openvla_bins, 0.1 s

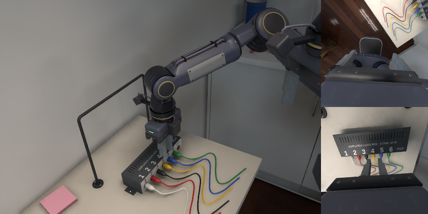R 16 124 771, 7 83 56, 56 -50 66, 20. L 254 17 450, 7 83 55, -19 -53 82, 110. Camera 618, -7 -83 -55

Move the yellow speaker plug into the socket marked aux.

129 136 132 128 128 128 47 128 128 128 128 128 128 255
